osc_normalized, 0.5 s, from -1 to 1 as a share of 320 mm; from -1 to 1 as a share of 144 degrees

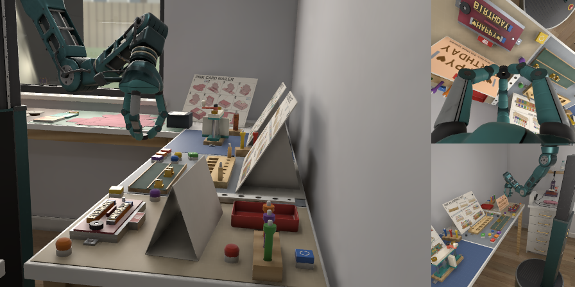R 513 -140 196, 0 0 -100, -22 98 0, 21, tips 0 -17 152, 16 10 152, -17 10 152. Base. Camera 998 -982 372, -33 92 -20, 94 35 4

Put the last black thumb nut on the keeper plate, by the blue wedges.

[0.000, 0.000, 0.000, 0.000, 0.000, 0.000, 0.91, 0.000, 0.000, 0.000, 0.000, 0.000, 0.000, 0.000, 0.000, 0.000, -0.173, 0.000, -0.001]
